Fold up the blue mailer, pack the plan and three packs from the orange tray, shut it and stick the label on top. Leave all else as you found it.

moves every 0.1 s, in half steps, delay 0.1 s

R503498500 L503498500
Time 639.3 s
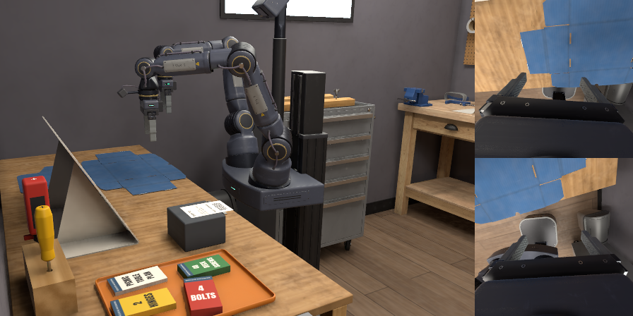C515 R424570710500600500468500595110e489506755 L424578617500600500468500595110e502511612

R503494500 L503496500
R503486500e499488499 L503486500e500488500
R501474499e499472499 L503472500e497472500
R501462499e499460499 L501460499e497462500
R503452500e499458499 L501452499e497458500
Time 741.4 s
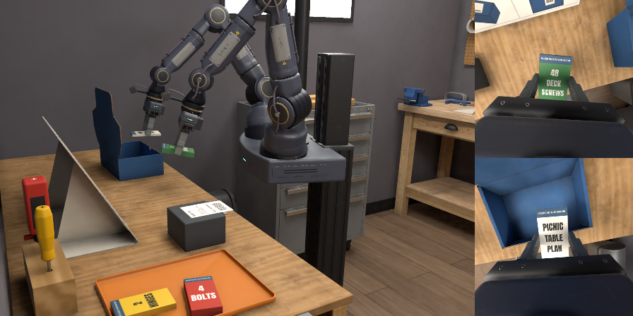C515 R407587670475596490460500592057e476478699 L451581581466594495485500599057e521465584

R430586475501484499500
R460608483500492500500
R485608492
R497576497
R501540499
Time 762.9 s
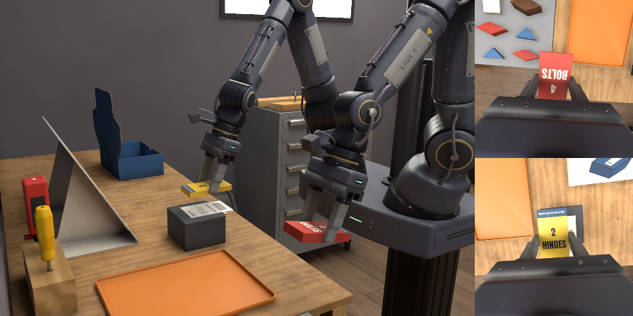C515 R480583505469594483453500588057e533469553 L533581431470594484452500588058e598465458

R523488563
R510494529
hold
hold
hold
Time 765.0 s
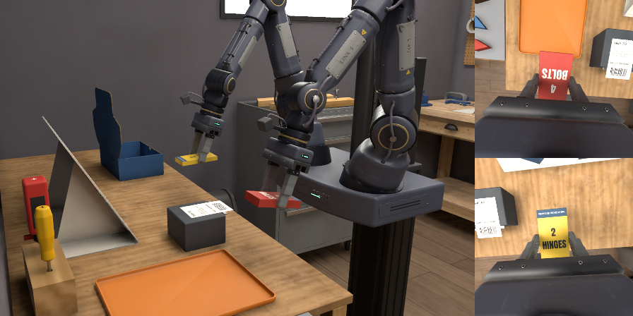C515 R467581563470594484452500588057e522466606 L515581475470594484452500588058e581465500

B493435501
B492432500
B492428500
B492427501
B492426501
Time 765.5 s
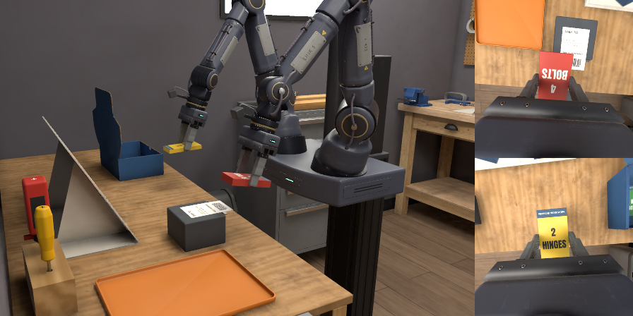C515 R453581598470594484452500588057e508466640 L501581510470594484452500588058e567465534

B492427501
B492428501
B492428500
B492430500
B492429501
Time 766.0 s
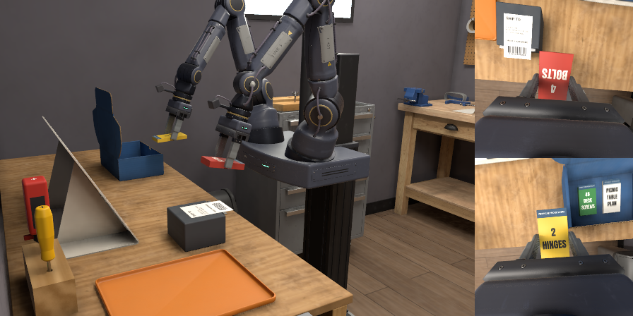C515 R437581635470594484452500588057e492466677 L486581547470594484452500588058e552465571

B492432501
B493435500
B493438500
B494441501
B494443501
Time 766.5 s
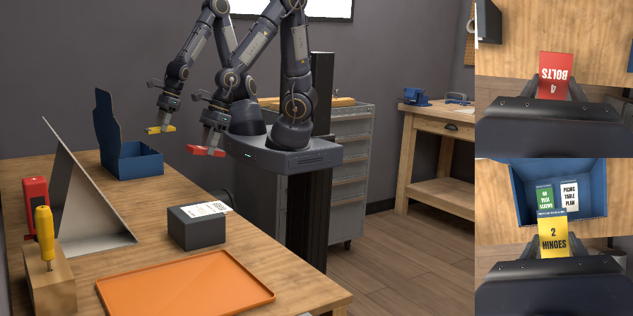C515 R423581668470594484452500588057e478466712 L472581580470594484452500587058e538465605

B494449500
B494452500
B495457501
B496462501
B497467500
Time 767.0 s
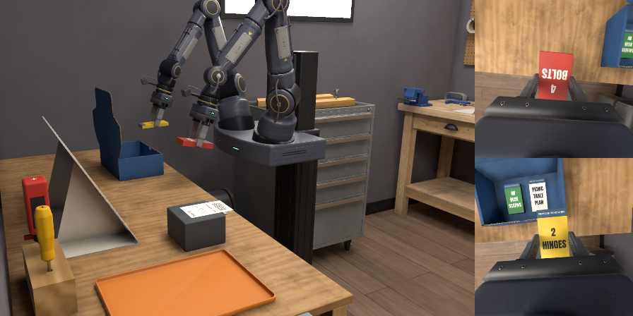C515 R413581693470594483451500587057e467466737 L462581606470594483451500587058e527465631

B497473500
B497478500
B498483500
B499489500
B499495500
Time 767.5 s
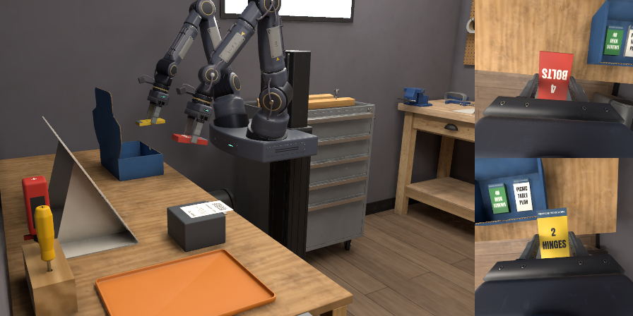C515 R408581704470594483451500587057e461466750 L457581617470594483451500587058e522465644

hold
hold
hold
hold
R483506458
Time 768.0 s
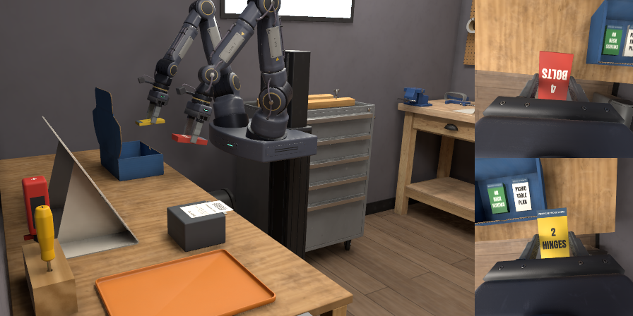C515 R408581705470594483451500587057e461466752 L457581618470594484451500587058e521465646

R467516414499498501500
R460522395500498503500
R462520397498498504500
R463518398496498504500
R463524404
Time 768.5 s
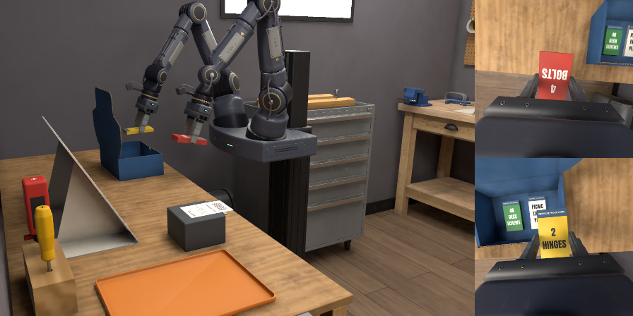C515 R399586681469593483450499587057e453471732 L457581617470594484451500587058e521465646

R466548419
R470574438499498501500
R477592464
R488598487
R496572498
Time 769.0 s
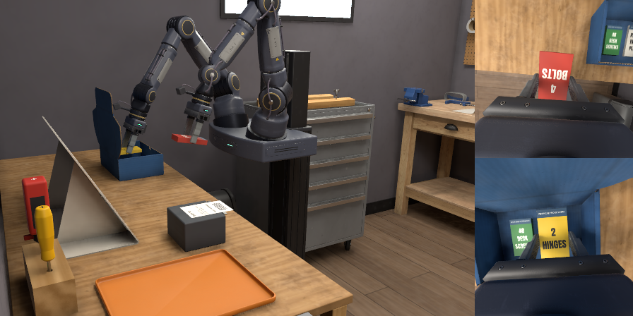C515 R391605664468593481449500586057e442486711 L457581617470594484451500587058e521465646

R500536503
R500512503
R503506503
hold
hold
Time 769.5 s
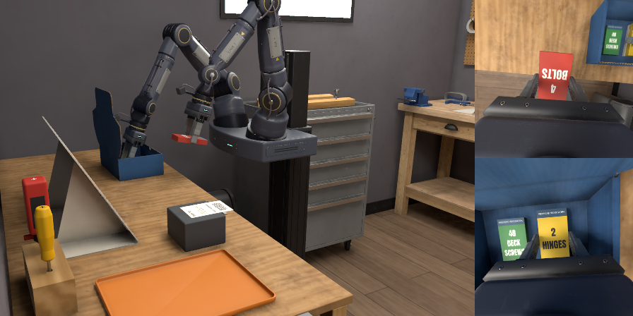C515 R390614664468593481449500586057e439493704 L457581617470594484451500587058e521465646

R501496501
hold
R501498501499500501513
hold
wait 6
R501490501 L494498505
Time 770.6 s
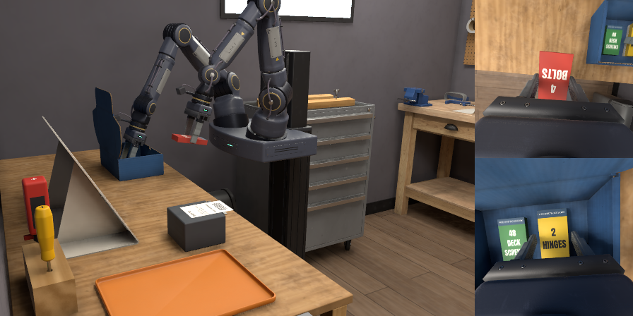C515 R390613664468593481449500586070e440493704 L457581617470594484451500587058e521465646

R501448501 L458504525502500496500
R503404506500500500515 L417510549503500492500
R509390524 L396514561505498490500
R521404549501502499500 L397514560506498492500
R534430575 L399514558506500492500
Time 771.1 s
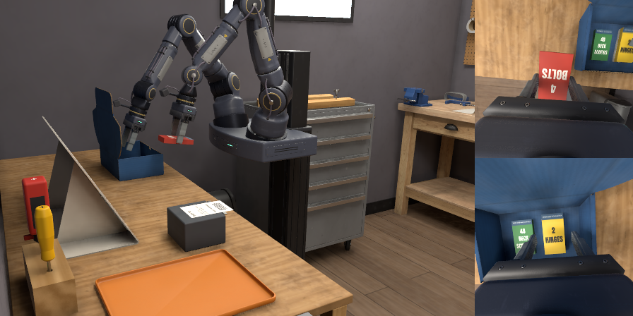C515 R391597666468593480449501586073e444482715 L441583626476596485451501587058e506468651

R543456597503502497500 L399514558507500490500
R547472607 L397514560507500490500
R547474607 L400518557506498492500
R548474608503502497500 L410540547505498493500
R547476601 L426564535503500494500
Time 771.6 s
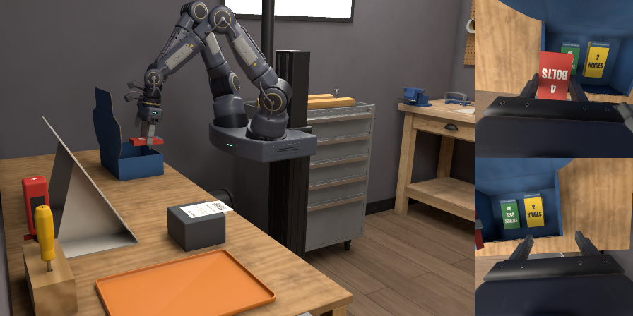C515 R401584691469593482450500587085e455469738 L413588641486599491450500586058e482481658

R531486564 L453592517
R512496522501500499500 L479602501
L496574493
L502534493
L504510499
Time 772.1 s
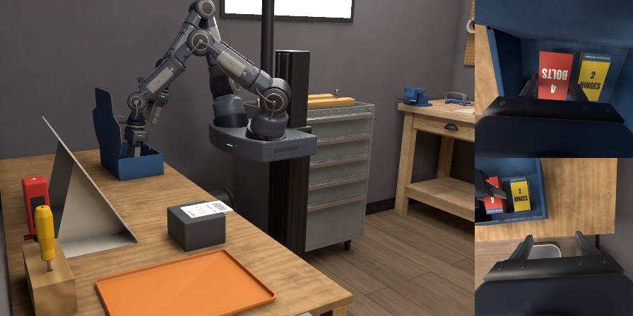C515 R407581705470594483451500587085e461466752 L401611646489599493450500586058e465500660

L504504499
hold
hold
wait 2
R503498497
hold
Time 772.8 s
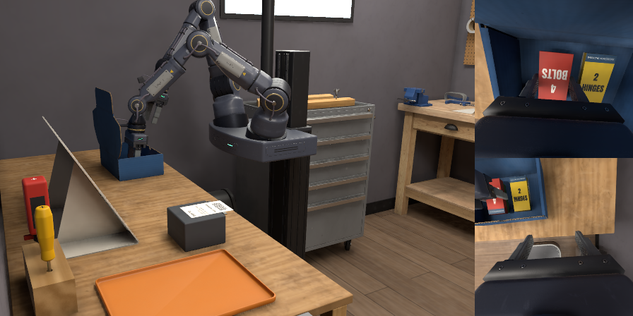C515 R407581705470594483451500587085e461466751 L401613646488599493450500586058e465501660

hold
hold
R478486491493480501460 L503500500500500500513
R453470484486458502500
R443464485484450504500
R443462482483448505500
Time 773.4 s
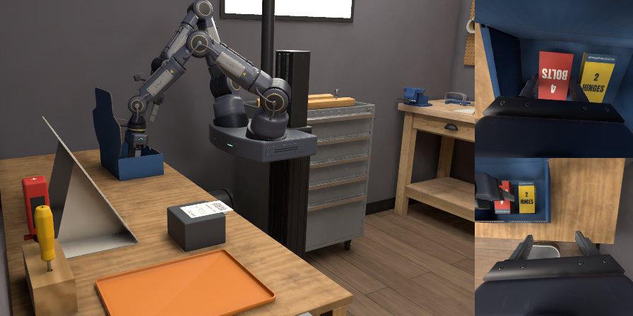C515 R402578703473593474438504578085e458468757 L401613646488599493450500586063e465501660

R443462479481446506500
R440460479480446505500
R429454476479436506500
R418448470474426507500 L501496499
R418450467473424509500 L501468499
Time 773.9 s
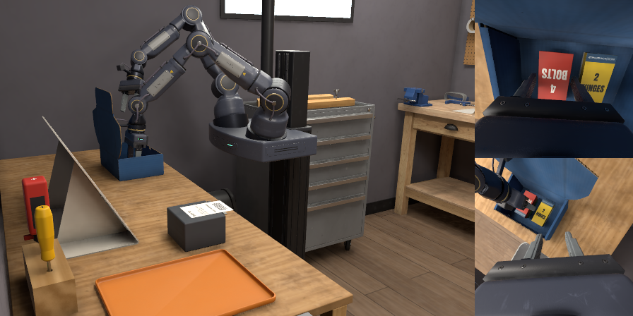C515 R385567697490585448407511536045e445475766 L401613646488599493450500586071e465501659

R428460466474432507500 L501432499
R436468463479438506500 L503414500501502501460
R452484463483448505500 L503426500501506501460
R465496459486456505500 L501438499500510503460
R469500458488462505500 L500444497498512504500
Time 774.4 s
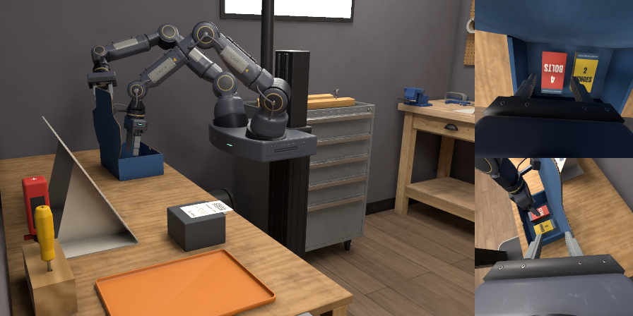C515 R365557688524571434404507473045e419496761 L401597646487599493451499587071e471492659

R472498461490464504500 L499440499500516506460
R484498474491476502500 L492420497499542514460
R496500490 L486398494499574525464
L485384495499590531500
L483382494499594534500
